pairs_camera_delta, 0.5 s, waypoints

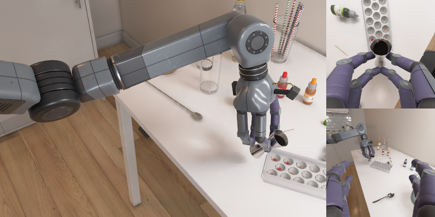R 388 222 419, -8 -48 88, 100 -9 4, 151, tips 22 -87 176, 22 87 176, -22 87 176, -22 -87 176. L 236 75 856, 23 83 51, -52 54 -66, 22, tips 22 20 176, 22 -21 176, -22 -7 175, -22 7 175. Camera 725, -2 -74 -67

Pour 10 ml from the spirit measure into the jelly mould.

R: position x=-1 y=+0 z=+0 | L: position x=+0 y=+6 z=+6 rotation rx=+4.4 ry=-6.0 rz=+6.6 grip=-15 thumb thumb_x=+0 thumb_y=-11 thumb_z=-4 index index_x=+0 index_y=+15 index_z=-6 middle middle_x=+0 middle_y=+14 middle_z=-6 ring ring_x=+0 ring_y=-12 ring_z=-6
